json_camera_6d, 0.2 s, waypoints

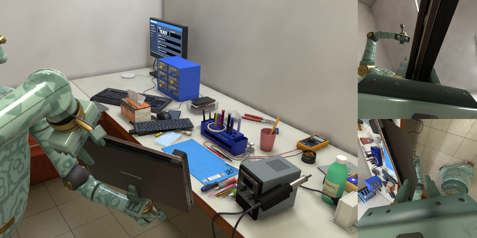R -192 72 738, 18 57 80, -36 79 -49, 41. L -130 193 999, -5 -68 -73, 41 -68 60, 39. Camera 766, 2 -90 -43
{"right": {"position": [-0.192, 0.072, 0.738], "rotation": [0.915, 0.200, -0.349, -0.360, 0.795, -0.489], "gripper": 0.041}, "left": {"position": [-0.130, 0.193, 0.999], "rotation": [0.909, 0.273, -0.316, 0.414, -0.683, 0.602], "gripper": 0.039}}

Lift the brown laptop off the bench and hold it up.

{"right": {"position": [-0.190, 0.070, 0.736], "rotation": [0.913, 0.198, -0.358, -0.356, 0.813, -0.460], "gripper": 0.041}, "left": {"position": [-0.139, 0.190, 0.966], "rotation": [0.920, 0.251, -0.303, 0.379, -0.771, 0.512], "gripper": 0.032}}
